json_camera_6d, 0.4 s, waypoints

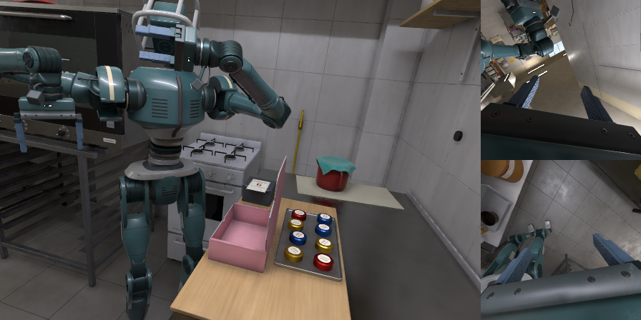R -486 -37 721, -10 95 31, -85 8 -52, 110. L -227 -271 650, -97 -6 -22, 23 -30 -93, 76. Base. Camera 529, 10 -95 -31
{"right": {"position": [-0.486, -0.037, 0.721], "rotation": [0.520, 0.310, -0.796, -0.849, 0.082, -0.523], "gripper": 0.110}, "left": {"position": [-0.227, -0.271, 0.650], "rotation": [0.008, 0.953, -0.304, 0.233, -0.298, -0.926], "gripper": 0.076}, "base": [0.000, 0.000, 0.000]}

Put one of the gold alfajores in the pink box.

{"right": {"position": [-0.486, -0.037, 0.721], "rotation": [0.520, 0.310, -0.796, -0.849, 0.082, -0.523], "gripper": 0.110}, "left": {"position": [-0.137, -0.286, 0.552], "rotation": [-0.156, 0.980, -0.126, 0.655, 0.007, -0.755], "gripper": 0.076}, "base": [0.000, 0.000, 0.000]}
